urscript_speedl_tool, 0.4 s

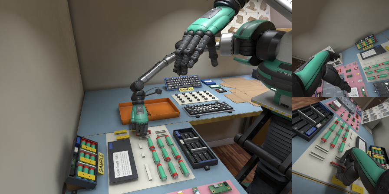R -24 515 731, -2 99 11, 13 11 -99, 4, tips 17 33 107, 18 61 108, 6 44 74, -10 40 66, -21 39 59. L 126 122 458, 0 100 0, 90 0 44, 96, tips 15 12 123, 21 -106 124, 4 -106 125, -13 -107 122, -28 -104 102. Base. Camera 531, -1 41 91, 100 3 0

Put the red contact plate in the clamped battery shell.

speedl(in_tool([-0.001, 0.000, 0.003, 0.00, 0.00, 0.00]), a=5) # right
rq_move(255) # right
set_thumb([0.000, 0.013, 0.001]) # right
set_index([0.000, -0.015, 0.000]) # right
set_middle([0.000, 0.000, 0.000]) # right
set_ring([0.000, 0.000, 0.000]) # right
set_little([0.000, 0.000, 0.000]) # right
speedl(in_tool([0.000, 0.000, 0.000, 0.00, 0.00, 0.00]), a=5) # left
rq_move(0) # left
set_thumb([0.000, 0.000, 0.000]) # left
set_index([0.000, 0.000, 0.000]) # left
set_middle([0.000, 0.000, 0.000]) # left
set_ring([0.000, 0.000, 0.000]) # left
set_little([0.000, 0.000, 0.000]) # left
set_base([0.000, 0.000, 0.000])
